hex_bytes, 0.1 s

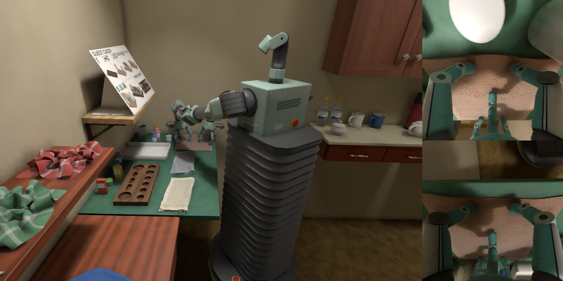R -5 693 1466, -12 99 0, -50 -6 -86, 69, tips 0 -43 146, 37 21 146, -37 21 147. L -175 693 1470, 11 99 -1, -49 6 87, 70, tips 0 43 146, 37 -21 146, -37 -21 146. Base. Camera 1511, 2 43 90, 100 -4 0

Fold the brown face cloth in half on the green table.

80080080080080080080580080080080281080F80080080080080080080080080081B80080280D800800800800800800800800800
